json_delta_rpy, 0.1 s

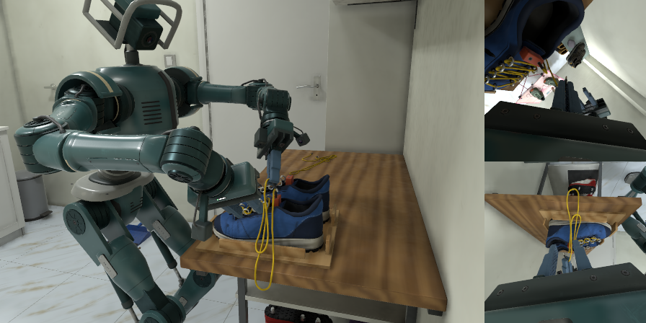R 545 -352 171, 11 74 -66, -94 -13 -31, 30. L 542 -202 182, 19 -67 -71, 57 -51 64, 4. Base. Camera 795 -931 435, -39 88 -27, 92 40 -3

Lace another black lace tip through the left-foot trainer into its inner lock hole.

{"right": {"position": {"x": -0.8, "y": -6.5, "z": 0.6}, "rotation": {"roll": -0.2, "pitch": 0.4, "yaw": 0.0}}, "left": {"position": {"x": -0.5, "y": 1.3, "z": 0.7}, "rotation": {"roll": -1.5, "pitch": 6.5, "yaw": 6.3}, "grip": 0.00}}
